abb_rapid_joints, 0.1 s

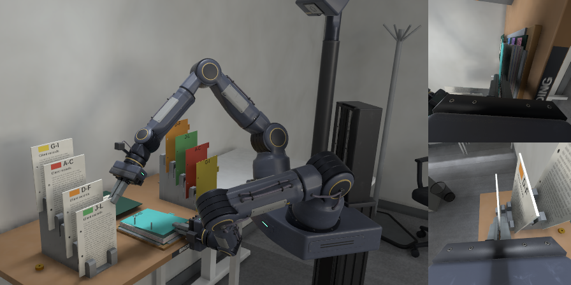R joints -8 45 -6 91 52 14 93, 639 -77 210, 55 44 -71, 62 -79 -1, 3. L joints 5 101 19 103 137 73 -135, 417 -160 49, 63 -78 -5, -4 4 -100, 4. Torso joints 576. Base. Camera 718 1175 746, -29 -92 -27, -95 29 4
T_ROB_R: MoveAbsJ [-8.0,45.5,-5.7,91.1,52.3,14.0,93.1], vmax, fine, tool0;
T_ROB_R: g_MoveTo 3.2;
T_ROB_L: MoveAbsJ [5.0,100.7,18.7,103.4,136.6,73.3,-135.0], vmax, fine, tool0;
T_ROB_L: g_MoveTo 4.0;
Set_torso [576.3];
Set_base [0.0,0.0,0.0];

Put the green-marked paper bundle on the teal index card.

T_ROB_R: MoveAbsJ [-10.1,44.0,-8.2,91.2,51.4,15.8,95.3], vmax, fine, tool0;
T_ROB_R: g_MoveTo 0.0;
T_ROB_L: MoveAbsJ [5.3,100.9,18.3,104.5,136.4,74.4,-135.7], vmax, fine, tool0;
T_ROB_L: g_MoveTo 7.0;
